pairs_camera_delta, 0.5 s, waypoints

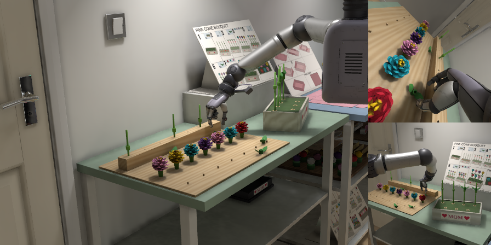R 122 4 1754, 5 96 27, -88 18 -45, 24, tips 12 14 104, 12 65 105, 5 37 62, -8 34 55. Base. Camera 1311, -5 -96 -27

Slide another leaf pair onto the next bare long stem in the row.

position x=+2 y=+33 z=+8 rotation rx=+0.1 ry=+0.0 rz=+0.1 grip=-8 thumb thumb_x=+0 thumb_y=+7 thumb_z=+0 index index_x=+0 index_y=-7 index_z=+0 middle middle_x=+0 middle_y=-1 middle_z=+0 ring ring_x=+0 ring_y=+0 ring_z=-1 | base forward=+0 left=+0 turn_left=+0.0
